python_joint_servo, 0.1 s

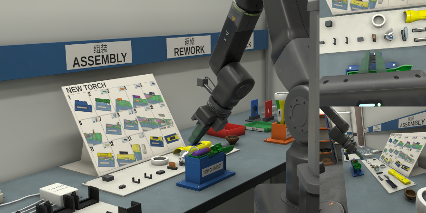R joints -28 35 105 80 17 79, 452 273 914, 36 52 -77, 82 -58 0, 11. Torso joints 478. Base. Camera -919 222 1240, 98 11 -16, 10 -99 -4
arm.servo_j([-0.496, 0.616, 1.840, 1.403, 0.295, 1.382])
arm.gripper.move(0.011)
torso.move(0.478)
base.move(0.000, 0.000, 0.000)

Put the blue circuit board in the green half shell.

arm.servo_j([-0.419, 0.558, 1.897, 1.361, 0.341, 1.363])
arm.gripper.move(0.007)
